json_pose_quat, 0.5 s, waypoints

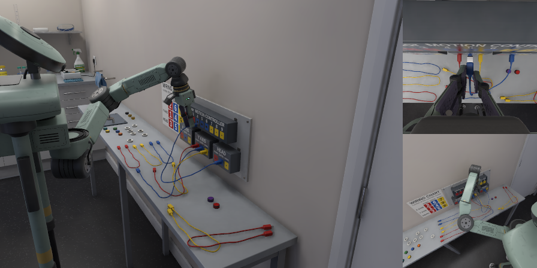R 710 94 257, 26 2 -97, 9 -100 0, 14. Base. Camera 212 -1123 678, 39 86 -34, 91 -41 1
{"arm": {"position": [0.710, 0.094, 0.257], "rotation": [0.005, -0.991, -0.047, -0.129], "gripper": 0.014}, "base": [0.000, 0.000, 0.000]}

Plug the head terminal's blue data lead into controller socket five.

{"arm": {"position": [0.726, 0.094, 0.257], "gripper": 0.000}}
